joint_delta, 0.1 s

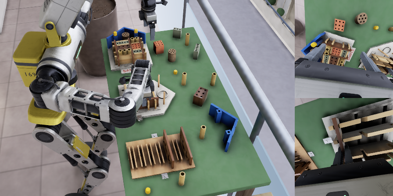R joints 94 20 -103 108 -89 78 -109, 368 -26 56, 0 0 -100, -28 96 0, 7. L joints -18 117 19 117 -67 77 -126, 360 343 172, 0 0 -100, 35 -94 1, 110. Torso joints 392. Base. Camera 487 -951 1112, -7 67 -74, 100 9 -2

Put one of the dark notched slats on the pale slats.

R498500498499498498495510 B500500500
